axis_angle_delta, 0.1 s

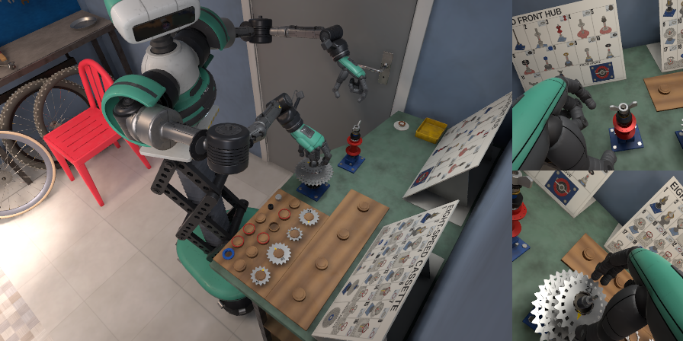R 445 -3 164, 3 -1 -100, 97 -25 3, 62, tips 15 4 125, 24 80 125, 6 82 125, -10 40 66, -21 39 60. L 525 213 251, -8 -42 -90, -98 19 -1, 40, tips 15 -9 117, 15 -85 118, 6 -43 75, -9 -40 66, -21 -39 60. Base. Camera 567 -792 995, -26 62 -74, 95 28 -10

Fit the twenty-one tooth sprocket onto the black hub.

right position: 0.2 0.1 -0.4; rotation: 0.54 0.84 0.08 0.5; gripper: 5.0; thumb: 0.0 1.0 0.0; index: 0.0 -0.4 0.0; middle: 0.0 -0.5 0.0; ring: 0.0 0.0 0.0; little: 0.0 0.0 0.0
left position: 0.0 0.0 0.0; gripper: 4.0; thumb: 0.0 -0.1 0.0; index: 0.0 0.0 0.0; middle: 0.0 0.0 0.0; ring: 0.0 0.0 -0.1; little: 0.0 0.0 0.0
